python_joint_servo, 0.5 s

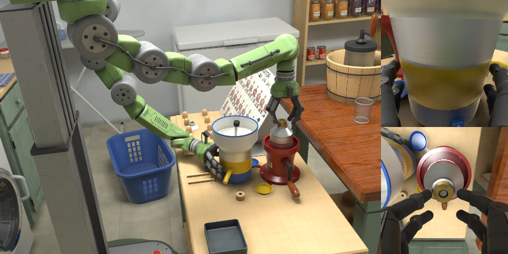R joints -16 53 3 44 131 127 150, 659 -46 236, -1 -7 -100, 100 2 -1, 36, tips 18 -25 147, 18 26 146, -18 26 146, -18 -26 146. L joints -3 -18 35 30 141 -62 -37, 481 8 56, 70 -70 -10, -71 -71 0, 126, tips 18 74 147, 18 -74 147, -18 -74 147, -18 73 147. Torso joints 767. Base. Camera 222 -1206 856, 8 88 -46, 99 -13 -7
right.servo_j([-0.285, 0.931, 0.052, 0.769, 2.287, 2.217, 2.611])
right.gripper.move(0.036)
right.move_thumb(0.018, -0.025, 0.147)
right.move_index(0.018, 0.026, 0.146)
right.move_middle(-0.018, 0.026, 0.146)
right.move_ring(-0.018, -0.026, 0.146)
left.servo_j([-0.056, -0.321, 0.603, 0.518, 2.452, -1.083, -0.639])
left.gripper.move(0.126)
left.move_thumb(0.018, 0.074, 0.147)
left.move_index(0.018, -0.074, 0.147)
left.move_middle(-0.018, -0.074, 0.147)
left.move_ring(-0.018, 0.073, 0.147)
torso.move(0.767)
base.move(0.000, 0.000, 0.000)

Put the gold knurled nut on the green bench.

right.servo_j([-0.285, 0.929, 0.037, 0.770, 2.310, 2.182, 2.642])
right.gripper.move(0.009)
right.move_thumb(0.018, 0.012, 0.128)
right.move_index(0.018, -0.023, 0.118)
right.move_middle(-0.018, -0.022, 0.120)
right.move_ring(-0.018, 0.022, 0.120)
left.servo_j([0.223, -0.456, 0.746, 0.579, 2.185, -1.380, -0.339])
left.move_middle(-0.018, -0.073, 0.147)
